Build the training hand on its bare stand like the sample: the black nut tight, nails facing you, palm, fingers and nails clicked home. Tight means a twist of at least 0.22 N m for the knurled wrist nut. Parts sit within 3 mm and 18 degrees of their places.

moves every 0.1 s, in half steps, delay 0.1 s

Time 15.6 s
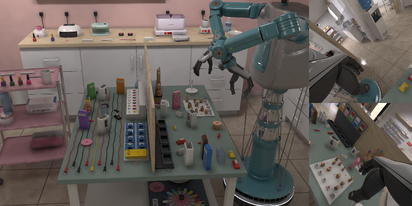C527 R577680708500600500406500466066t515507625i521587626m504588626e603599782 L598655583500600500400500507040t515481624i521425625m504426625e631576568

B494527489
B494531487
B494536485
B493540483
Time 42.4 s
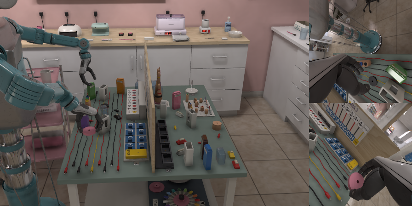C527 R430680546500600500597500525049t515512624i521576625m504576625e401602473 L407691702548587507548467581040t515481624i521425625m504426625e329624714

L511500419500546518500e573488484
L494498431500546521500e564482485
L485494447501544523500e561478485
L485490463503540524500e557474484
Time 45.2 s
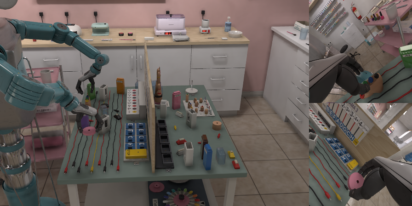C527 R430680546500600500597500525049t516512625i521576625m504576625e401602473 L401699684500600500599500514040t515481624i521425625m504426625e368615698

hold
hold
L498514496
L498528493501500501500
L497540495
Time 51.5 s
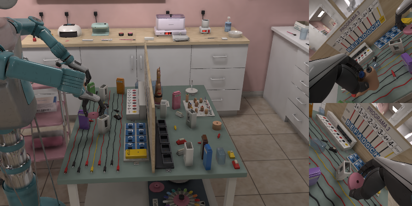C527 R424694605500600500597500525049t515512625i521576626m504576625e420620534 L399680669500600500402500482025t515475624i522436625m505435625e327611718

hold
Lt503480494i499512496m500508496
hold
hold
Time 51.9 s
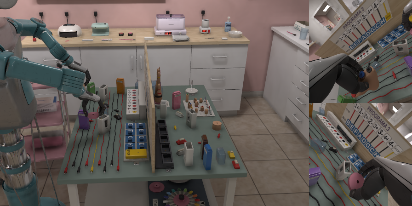C527 R424694606500600500597500525049t515512624i520576626m504576625e420620534 L399680668500600500403500475025t515475624i522436625m504436625e330613717

B500499501
B498495503
B495488508
B491479514
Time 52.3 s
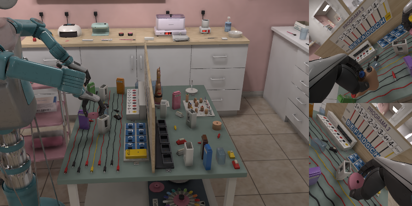C527 R424694605500600500597500526049t515512624i520576626m504576625e420620533 L398680667500600500403500475025t516475624i522436625m504436625e329613716

B488471519
Rt501509499 B485465524
B483458528
B481452532
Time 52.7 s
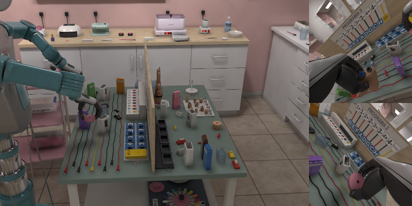C527 R420694597500600500595500532049t515512624i520576626m504576625e421620526 L391680657500600500405500469025t516475624i522436625m504436625e320613704

B479447535
B478443538
B477440540
B476438542
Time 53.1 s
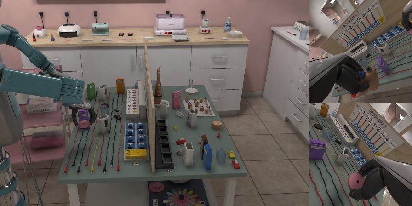C527 R415694582500600500591500542049t515512624i520576626m504576625e424620512 L380680638500600500409500458025t516475624i522436625m504436625e305613678

B475436543
B474435543
L501498499 B475436543
B476438542
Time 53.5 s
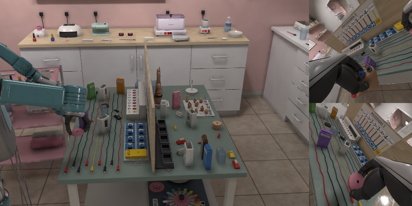C527 R412694563500600500584500554049t515512624i520576626m504576625e430620496 L369680615500600500415500447025t516475624i522436625m504436625e290613645

B477440540
Lt501480495i499512497 B478443537
B479448535
B481453532
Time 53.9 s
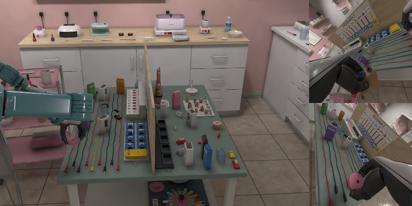C527 R411694546500600500577500563049t515512624i520576626m504576625e437620481 L363680592500600500422500437025t515475624i522436625m504436625e280613611

B483459528
B486465523
B489472518
B492480514
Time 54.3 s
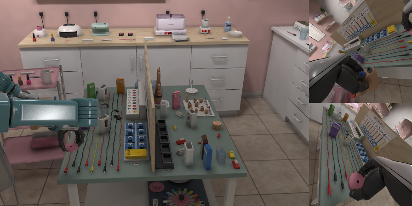C527 R412694535500600500572500569049t515512624i520576626m504576625e443620471 L359680577500600500428500431025t515476624i522436625m504436625e275613587

B495488509
B498495503
B499498501
B500496503
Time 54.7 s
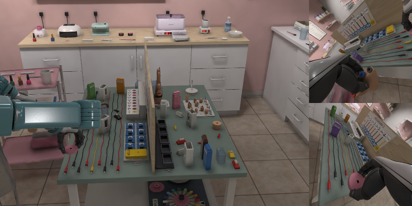C527 R412694532500600500570500571049t515512624i520576626m504576625e446620468 L359680573500600500429500429025t515476624i522436625m504436625e274613580

B500491506
B499487508
B499483511
B499479513
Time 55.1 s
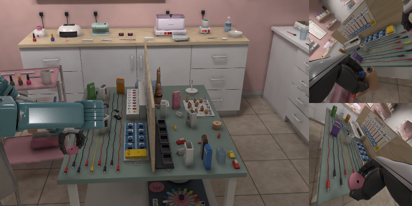C527 R413694530500600500569500572049t515512624i520576626m504576625e448620468 L360680570500600500431500428025t515476624i522436625m504436625e275613576

B499476516
B499473518
B499469520
B498466522
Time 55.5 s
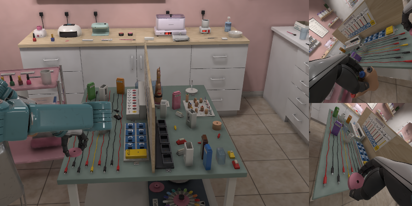C527 R417694526500600500565500576049t515512624i520576626m504576625e454620465 L362680563500600500435500424025t515476624i522436625m504436625e276613566

B498463524
B499459526
B499456528
B499453531
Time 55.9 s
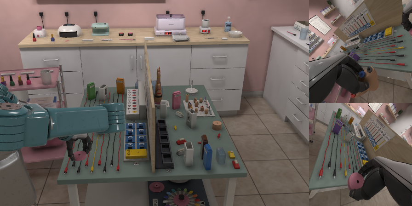C527 R424694520500600500559500581049t515512624i520576626m504576625e465620462 L365680552500600500441500420025t515476624i522436625m504436625e280613549

B499451533
B499448534
B499445535
B499443537
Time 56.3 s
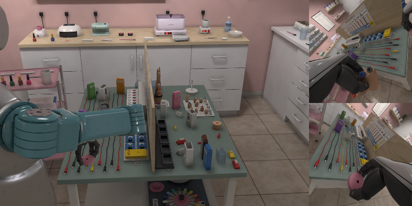C527 R433694513500600500551500586049t515512624i520576626m504576625e480620460 L372680539500600500449500414025t515476624i522436625m504436625e287613528

B499440539
B499438541
B499436542
B499434543
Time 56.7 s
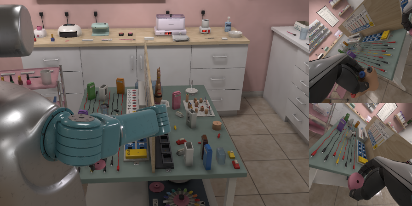C527 R445694505500600500540500592049t515512624i520576626m504576625e498620458 L381680524500600500460500408025t515476624i522436625m504436625e298613503

B499433544
B499431545
B499430546
B499428546
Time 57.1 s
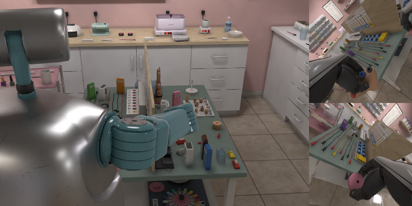C527 R462694498500600500525500597049t515512624i520576626m504576625e523620460 L396680507500600500474500403025t515476624i522436625m504436625e319613470

B499427547
Lt500480494m500507497 B499426548
B499426549
B499426549
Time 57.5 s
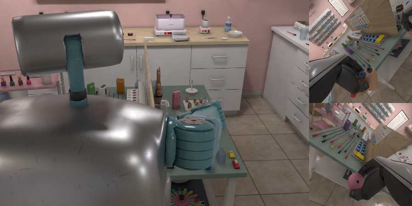C527 R477694494500600500513500599049t515512624i520576626m504576625e540620463 L410680494500600500487500401025t514475624i522436625m504436625e336613451

B499425549
B499425549
B500425549
B500425548
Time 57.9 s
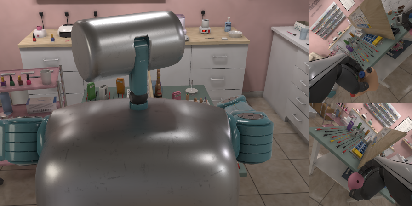C527 R494694491500600500498500600049t515512624i520576626m504576625e561620471 L428680481500600500502500400025t514475624i522436625m504435625e361613428

R499500501 B499425548
B499426548
B499427548
Lt503480494 B499428547
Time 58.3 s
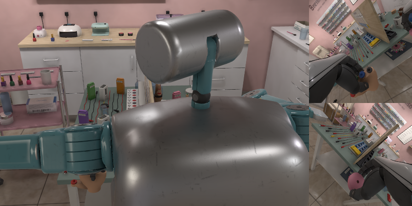C527 R512694492500600500483500598049t515512624i520576626m504576625e581620481 L448680472500600500517500401025t514475624i522436625m504435625e390613409

B499429546
B499431545
B499432544
B499434543
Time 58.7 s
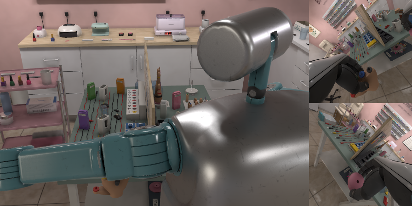C527 R528694495500600500469500595049t515512624i520576626m504576625e598620494 L468680466500600500531500405025t515475624i522436625m504435625e419613395

Ri500494499m500498500 B499436542
B499438541
B499439539
B499442538
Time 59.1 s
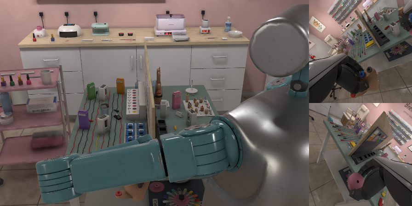C527 R543694499500600500457500590050t515512624i521576626m504577625e612620508 L486680463500600500543500410025t515475624i522436625m504435625e448613387

B499445536
B499447535
B499449533
B499453531
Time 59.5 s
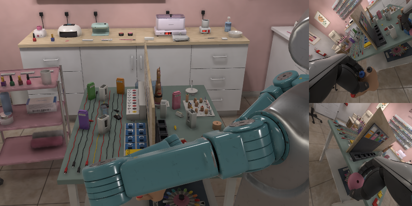C527 R554694505500600500447500585050t515512624i521576626m504577625e623620521 L502680463500600500552500415025t515475624i522436625m504435625e473613382

B498456528
B498459527
B499462525
B499465523
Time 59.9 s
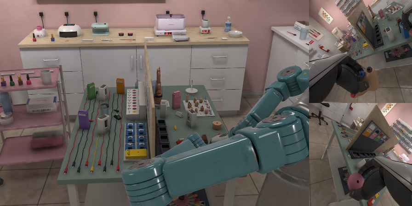C527 R563694510500600500440500580050t515512624i521576626m504577625e630620532 L515680463500600500560500420025t515475624i522436625m504435625e494613381

B499468520
B499472518
B499476516
B499479514
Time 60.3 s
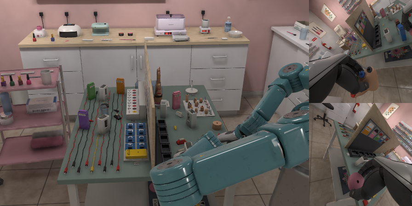C527 R569694514500600500435500576050t515512624i521576626m504577625e635620541 L524680465500600500564500423025t515475624i522436625m504435625e508613381

B499483511
B499486509
B500490507
B500494504
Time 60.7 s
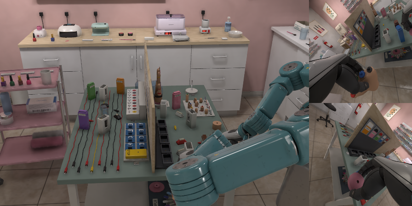C527 R572694516500600500433500574050t515512624i521576626m504577625e638620546 L529680466500600500567500426025t515475624i522436625m504435625e517613381

hold
hold
hold
B500499500
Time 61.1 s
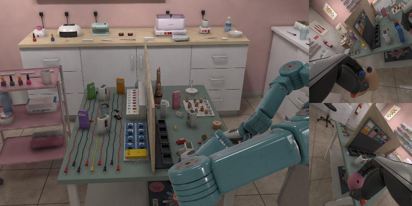C527 R573694516500600500433500574050t515512624i521576626m504577625e638620547 L529680466500600500567500426025t515475624i522436625m504435625e518613381

B501497501
B502493503
B503489505
B505485506
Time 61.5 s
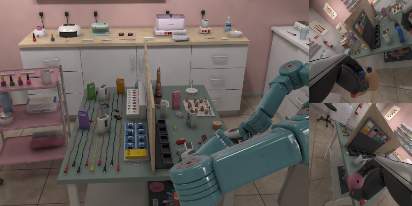C527 R573694518500600500432500574050t515512624i521576626m504577625e638620548 L530680467500600500568500426025t515475624i522436625m504435625e519613382

B506482507
B507479508
B508475510
B509472512
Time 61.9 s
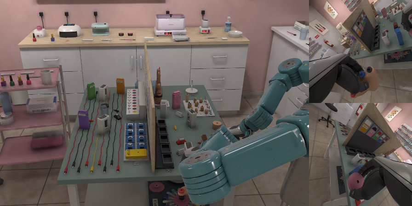C527 R576694524500600500431500572050t515512624i521576626m504577625e640620555 L534680472500600500569500428025t515475624i522436625m504435625e524613387

B510469513
B511465514
B513462515
B514459517
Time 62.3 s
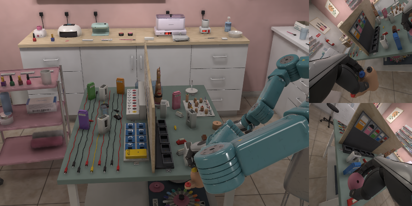C527 R580694534500600500428500569050t515512624i521576626m504577625e642620567 L540680481500600500572500431025t515475624i522436625m504435625e534613395

B515456518
B515453519
B516451520
B517448521
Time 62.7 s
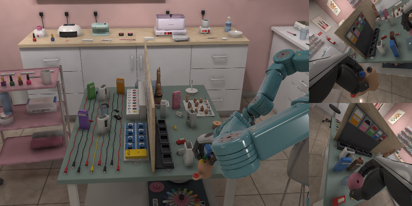C527 R585694551500600500423500564050t515512624i521576626m504577625e646620590 L549680495500600500576500436025t515475624i522436625m504435625e549613410

B518446522
B519443523
B520441524
B521439525
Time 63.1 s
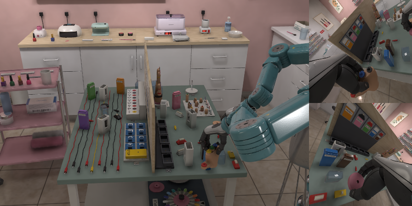C527 R589694568500600500420500559050t515512624i521576626m504577625e647620607 L557680509500600500580500440025t515475624i522436625m504435625e560613422

B522438526
B522436527
B522434527
B523433527
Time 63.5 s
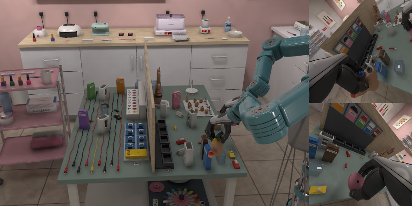C527 R592694589500600500415500553050t515512624i521576626m504577625e647620633 L565680529500600500585500447025t515475624i522436625m504435625e575613442

B523432528
B524431528
B524430529
B524430529
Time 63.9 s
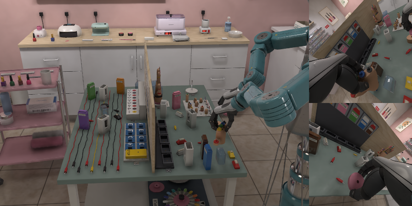C527 R595694613500600500411500545050t515512624i521576626m504577625e645620661 L572680550500600500589500455025t515475624i522436625m504435625e590613465

B524429529
B524429529
B524429529
B524429529
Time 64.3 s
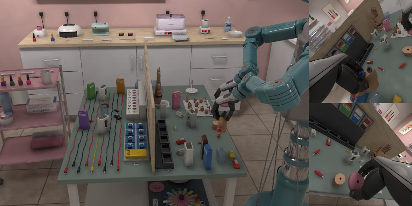C527 R595694641500600500407500536050t515512624i521576626m504577625e639620697 L579680576500600500593500464025t515475624i522436625m504435625e606613496

B524430529
B524430529
B524431528
B524432528
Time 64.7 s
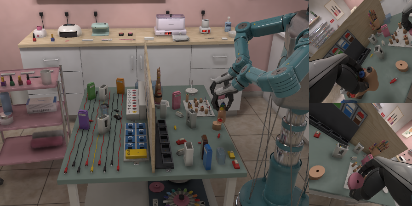C527 R592694665500600500404500528050t515512624i521576626m504577625e632620725 L582680599500600500596500472025t515475624i522436625m504435625e617613521

B523433527
B522434527
B522436526
B521438526
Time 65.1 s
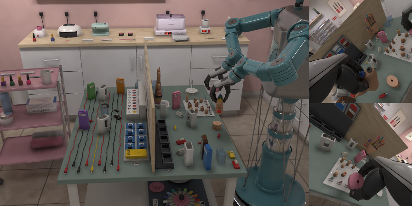C527 R588694685500600500402500520050t515512624i521576626m504577625e625620745 L583680618500600500598500479025t515475624i522436625m504435625e623613540

B520439525
B520441524
B519443523
B518445522
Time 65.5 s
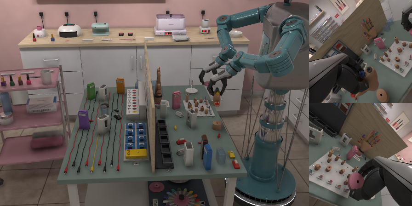C527 R582694707500600500401500512050t515512624i521576626m504577625e612620773 L583680641500600500599500488025t515475624i522436625m504435625e629613569

B518448521
Rt501508500m500496499 B517451520
B516453519
B514456518
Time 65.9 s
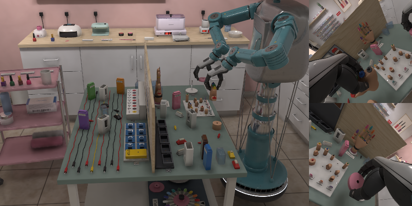C527 R577694722500600500400500507050t515512624i521576626m504576625e604620787 L581680655500600500600500493025t515475624i522436625m504435625e631613585

B513459517
B513462516
B512465515
Li499513495 B510468513
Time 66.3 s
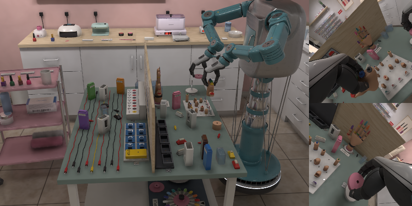C527 R572694735500600500400500501050t515512625i521576626m504576625e595620802 L579680668500600500600500498025t515475624i522436625m504435625e633613601

B509472511
B508475510
B507479509
B506482507
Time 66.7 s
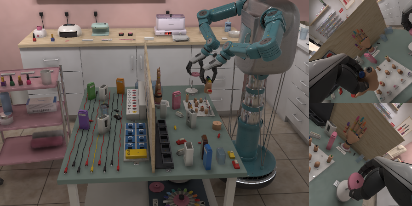C527 R568694743500600500400500498050t515512625i521576626m504576625e589620812 L578680677500600500600500502025t515475624i522436625m504435625e634613612

B504486506
B503489504
B502493503
hold
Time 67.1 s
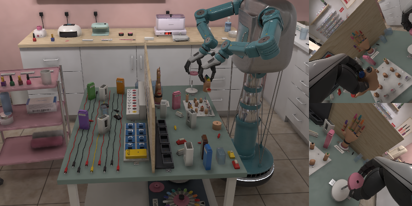C527 R566694748500600500400500496050t515512625i521576626m504576625e585620817 L577680682500600500600500503025t515475624i522436625m504435625e634613618

hold
hold
hold
hold
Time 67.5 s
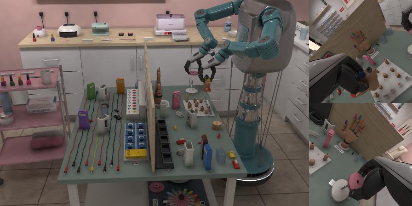C527 R566694747500600500400500496050t515512625i521576626m504576625e585620817 L577680682500600500600500503025t515475624i522436625m504435625e634613619

hold
R500506500
R499510499
R497512500
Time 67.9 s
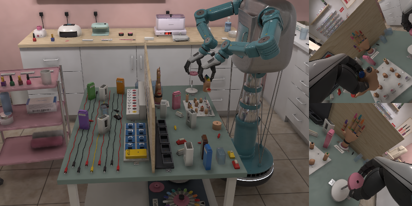C527 R566695747500600500400500496050t515512625i521576626m504576625e585620817 L577680682500600500600500503025t515475624i522436625m504435625e634613619

R497512500499500499500
R499512501
R499512501
R499510501
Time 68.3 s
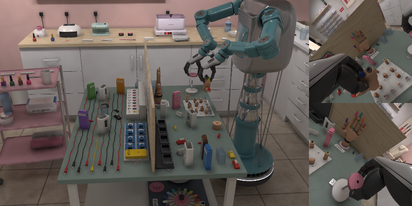C527 R565697748501600499400501496050t515512625i521576626m504576625e585621817 L577680682500600500600500503025t515475624i522436625m504435625e634613619

R499510499t499509499i501495499m500498500
R499512499
R497512500
R497512500499500499500
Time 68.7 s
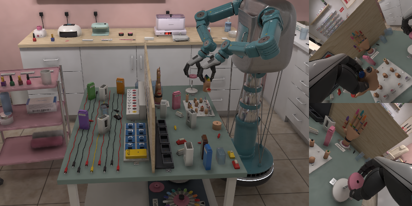C527 R565699748501600500400501496050t514512624i522576625m504577626e586623817 L577680682500600500600500503025t515475624i522436625m504435625e634613619

R499510501
R499510501
R499512501t502508499m500496499
R499512499
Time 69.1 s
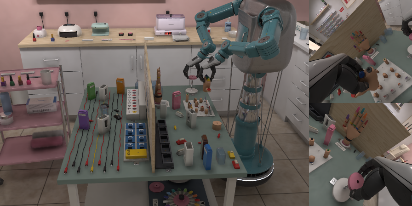C527 R565702748501600499400501496050t514512624i522576625m504577626e586624817 L577680682500600500600500503025t515475624i522436625m504435625e634613619

R499512499
R500510500
R500510500
R500510500
